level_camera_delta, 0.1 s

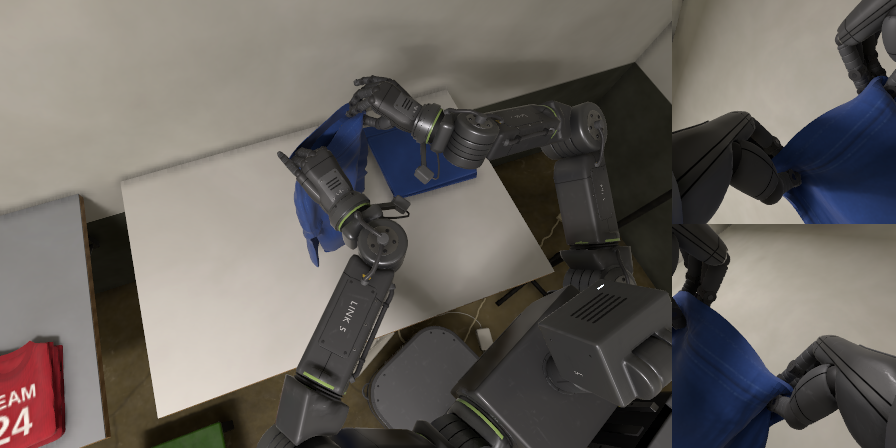R 34 550 450, -69 62 37, -55 -79 29, 1, tips 13 27 103, 18 40 105, 3 40 106, -11 38 102, -23 70 92. L -44 551 353, -49 61 62, 37 79 -49, 0, tips 14 -27 103, 18 -39 105, 3 -38 105, -10 -38 102, -24 -73 93. Base. Camera 1080, 1 92 40, 100 -1 0

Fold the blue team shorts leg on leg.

R500488501500500500499t506538476i496475485m502486491r500500500 L500489500500500500500t505463477i496524485m501512492r500499500l500499500
